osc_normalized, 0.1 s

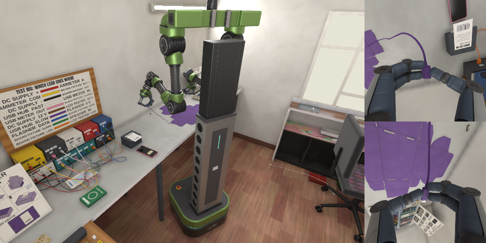R 515 -137 1039, 51 7 -86, 56 73 39, 6, tips 0 -12 127, 12 12 129, -12 11 131. L 356 320 1070, 2 -2 -100, -12 99 -2, 9, tips 0 17 128, 12 -9 130, -12 -11 131. Base. Camera -1011 736 1757, 76 -41 -50, -47 -88 2

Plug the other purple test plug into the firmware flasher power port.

[0.045, 0.084, 0.078, 0.022, -0.041, 0.045, 1.00, 0.000, 0.000, 0.000, 0.000, 0.000, 0.000, 0.000, 0.000, 0.000, -0.020, 0.032, 0.041, 0.002, 0.002, -0.035, 1.00, 0.000, 0.000, 0.000, 0.000, 0.000, 0.000, 0.000, 0.000, 0.000, 0.000, 0.000, 0.000]
